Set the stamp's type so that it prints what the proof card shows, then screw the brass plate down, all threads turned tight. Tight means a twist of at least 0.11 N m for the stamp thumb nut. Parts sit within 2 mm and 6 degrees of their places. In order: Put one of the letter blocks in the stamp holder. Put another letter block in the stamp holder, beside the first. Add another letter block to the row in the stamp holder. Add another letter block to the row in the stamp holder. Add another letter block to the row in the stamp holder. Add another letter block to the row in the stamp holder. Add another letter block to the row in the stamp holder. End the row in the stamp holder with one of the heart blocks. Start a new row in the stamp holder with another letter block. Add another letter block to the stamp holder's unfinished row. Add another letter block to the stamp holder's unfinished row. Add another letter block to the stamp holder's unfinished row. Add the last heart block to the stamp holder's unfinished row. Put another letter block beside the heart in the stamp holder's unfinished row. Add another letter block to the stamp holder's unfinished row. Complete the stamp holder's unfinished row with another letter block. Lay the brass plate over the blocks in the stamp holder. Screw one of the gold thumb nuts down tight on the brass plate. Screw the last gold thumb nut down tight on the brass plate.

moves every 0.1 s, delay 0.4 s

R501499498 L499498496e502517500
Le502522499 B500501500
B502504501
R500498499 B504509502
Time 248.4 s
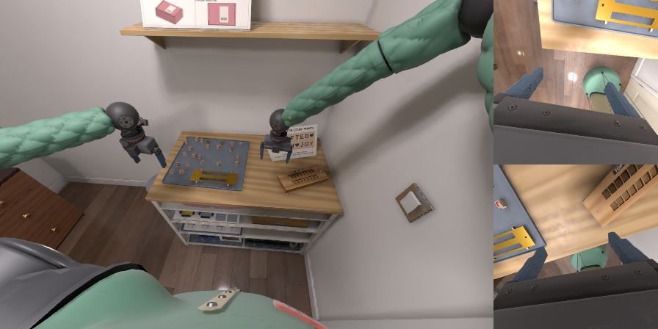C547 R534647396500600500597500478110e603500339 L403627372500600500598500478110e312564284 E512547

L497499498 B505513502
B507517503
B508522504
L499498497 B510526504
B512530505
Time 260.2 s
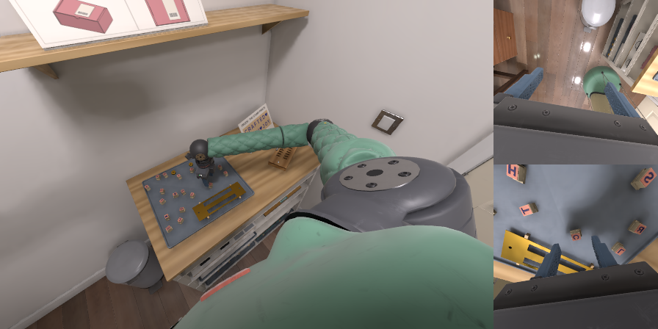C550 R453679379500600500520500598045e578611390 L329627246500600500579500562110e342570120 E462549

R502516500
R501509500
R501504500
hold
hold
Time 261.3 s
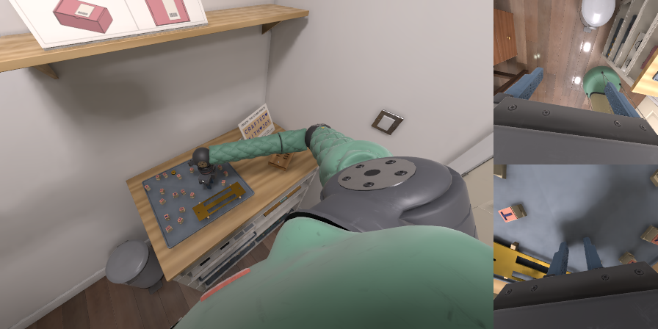C550 R453691379500600500520500598028e578616388 L329627246500600500579500562110e341570121 E462549

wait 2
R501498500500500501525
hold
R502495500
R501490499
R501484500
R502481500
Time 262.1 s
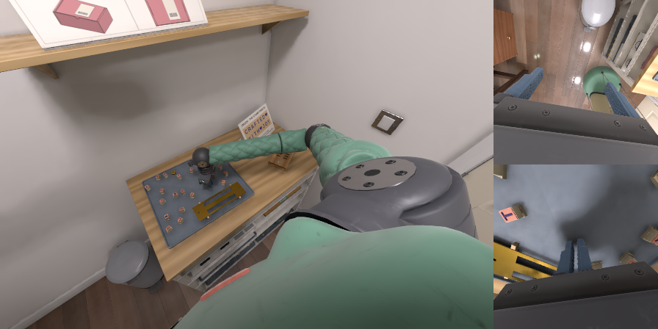C550 R453690379500600500520500598016e578616388 L329627246500600500579500562110e342570121 E462549

R502483500
R501488500
R501493500
hold
hold
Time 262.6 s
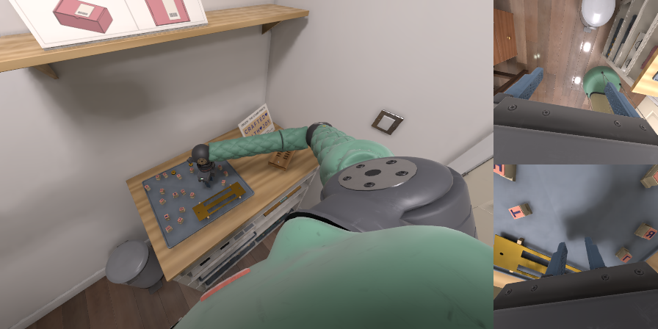C550 R453685379500600500520500598033e579614389 L329627246500600500579500562110e342570121 E462549

R505499500
R510499501
R519499504
R528499507
R531499508500500500500
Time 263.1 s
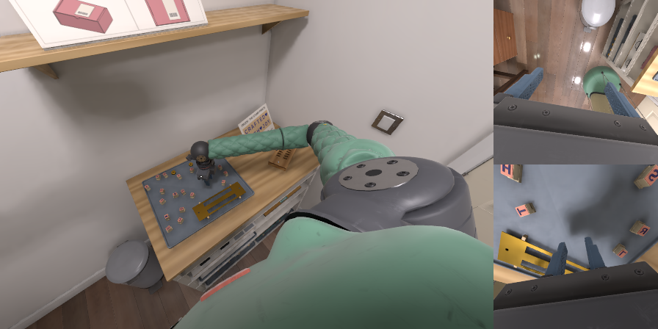C550 R453682379500600500520500598033e579613389 L329627246500600500579500562110e342570121 E462549

R530499507e522486499
R522499505
R513499504 Le498499502
R506499501
R503499500
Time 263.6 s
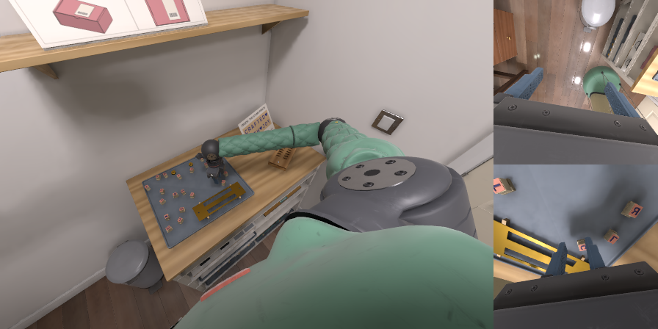C550 R465682382500600500519500598033e589609388 L329626246500600500579500562110e341569121 E462549

hold
L502498497
R501500500
R501503500
R501508499
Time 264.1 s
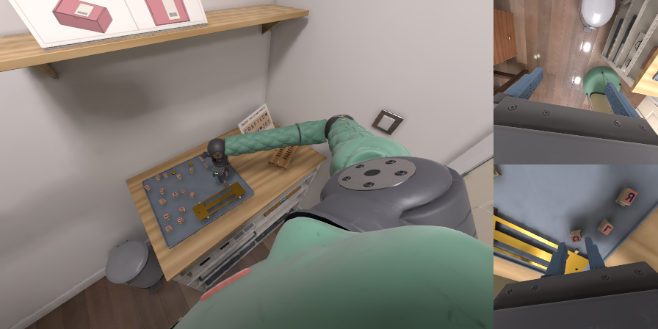C550 R470681383500600500519500598033e595605387 L329626246500600500579500562110e341568121 E462549

R501514499
R501517500500500500495
R502515500
R501510500
R501505500
hold
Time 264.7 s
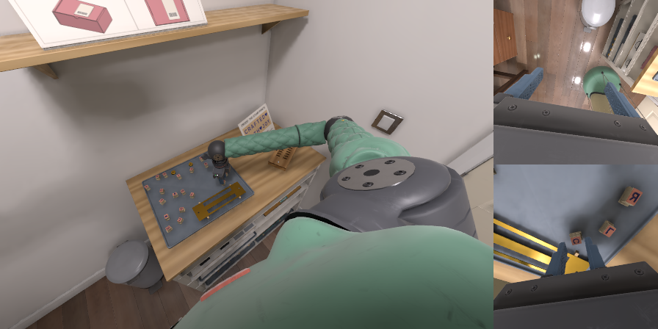C550 R470685383500600500519500598033e594606387 L329626246500600500579500562110e341568121 E462549

hold
R501498500500500500481
hold
R501499500
hold
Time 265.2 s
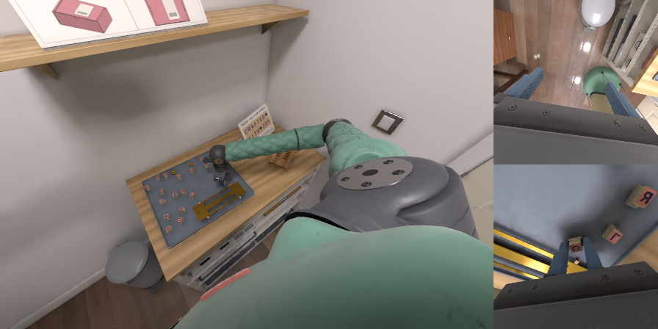C550 R470691383500600500519500598028e594609386 L329626246500600500579500562110e341568121 E462549

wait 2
R501495500
R502490500
R502479500
R504469502
R509469507500503500500
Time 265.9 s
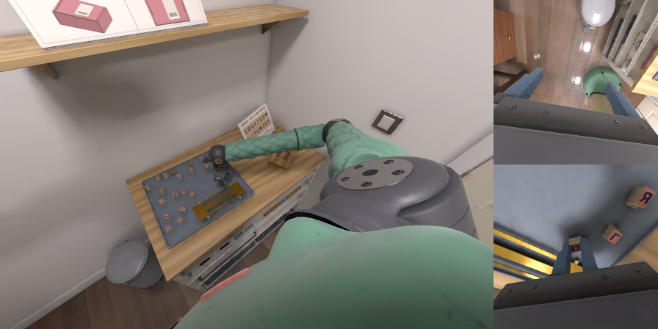C550 R470690383500600500519500598018e593609386 L329626246500600500579500562110e341568121 E462549

R517474513500507500500
R529485521500512500500
R539494530500516500500
R546498536500522500500e534478491
R550499539500527500500e534475490
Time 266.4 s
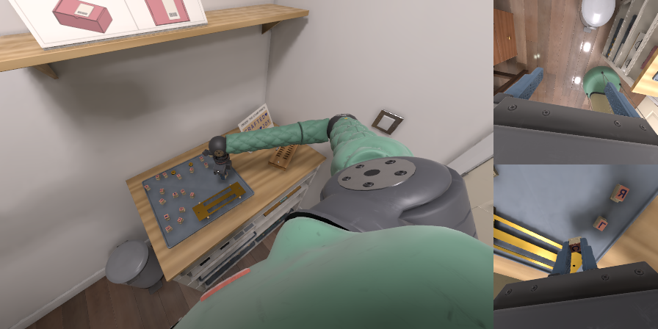C550 R472678386500600500523500597018e597604387 L329627246500600500579500562110e341568121 E462549

R551499541500530500500e533476489
R550500539500531500500e529479489
R551499540500533500500e527478489
R550499540501533500500
R551499540501533500500
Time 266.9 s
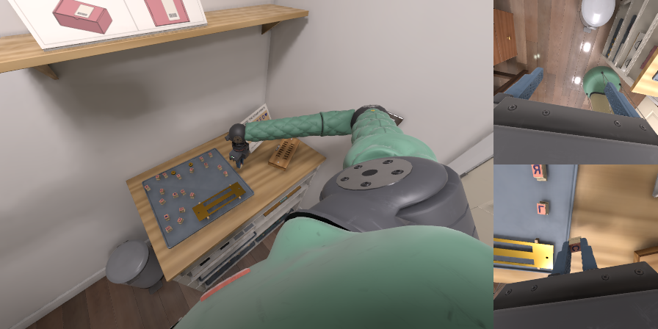C550 R494676403500600500558500581018e614592383 L329627246500600500579500562110e341569121 E462549

R551499540500532500500
R551499540500532500500
R551499540500533500500
R550498539501531500500
R550499539501530500500
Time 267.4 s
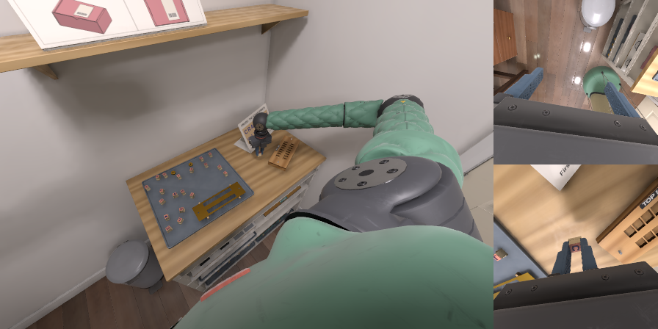C550 R522676425500600500595500533018e629579376 L328627246500600500579500562110e341569121 E462549

R549499538500527500500
R546499536500523500500
R538500529501517499500
R527503520501511499500 L500499497
R516505512501506500500
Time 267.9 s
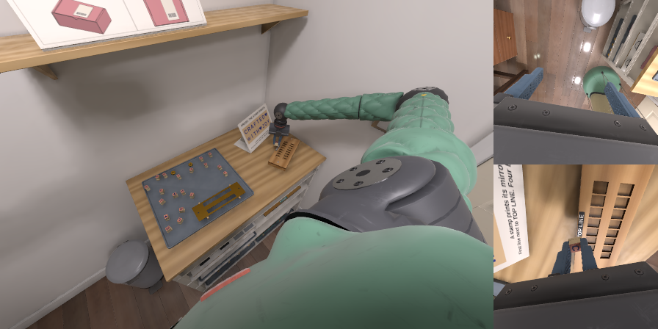C550 R549676447500600500597500474018e637571371 L328627246500600500579500562110e340569121 E462549

R507505505500503500500
R502503501
R500501499
hold
hold
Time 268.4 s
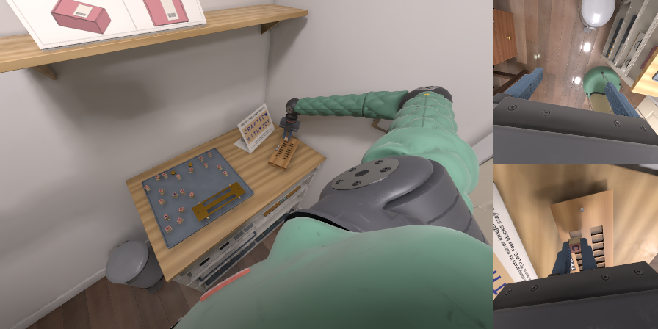C550 R564678459500600500588500452018e637570370 L328626247500600500579500562110e340569121 E462549

hold
hold
hold
R499498498
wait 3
R500501498
